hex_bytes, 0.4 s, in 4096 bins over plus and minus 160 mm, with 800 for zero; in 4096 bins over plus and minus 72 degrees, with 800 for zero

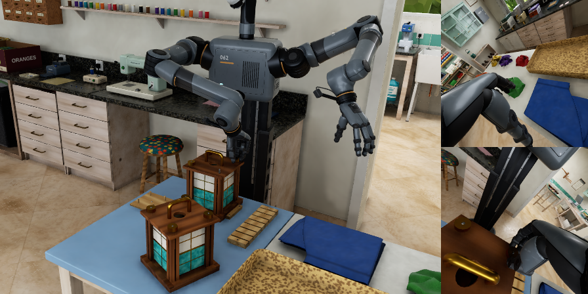R 79 625 1459, -2 100 -3, 59 3 81, 18, tips 16 30 123, 25 66 125, 6 63 123, -14 43 56. L 431 485 1264, 0 100 1, -43 -1 90, 96, tips 17 13 122, 29 -106 123, 6 -107 125, -18 -107 121. Base. Camera 824, 1 37 93, 100 -3 0

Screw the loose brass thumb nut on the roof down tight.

8017F780380B81DCC2F7A8027A281D7FF83081280082B812800800800800800800800800800000800800800800800800800800800800800800800800800
